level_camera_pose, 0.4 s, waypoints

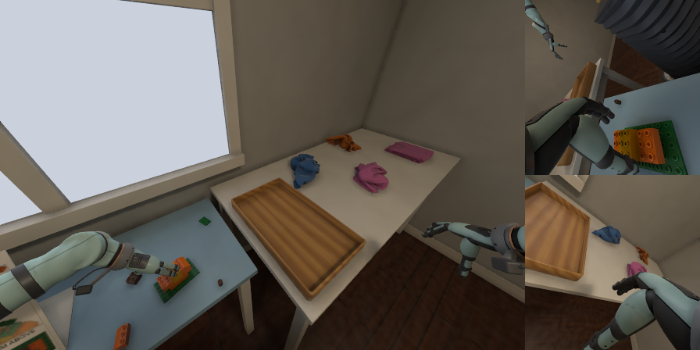R 435 391 236, 0 100 0, -2 0 100, 81, tips 13 -10 103, 18 89 104, 3 90 105. L -304 546 263, 3 96 27, -100 2 5, 68, tips 13 1 105, 18 -80 105, 4 -80 105. Base. Head -1 28. Camera 648, 0 58 82, 100 0 0
R609598309500600500498500600081t500500500i500500500m500500500 L424637316503596527400502505068t500500500i500500500m500500500 B500500500 E500500

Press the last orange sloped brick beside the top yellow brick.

L418637306496597526410508456068t500501500i500499500
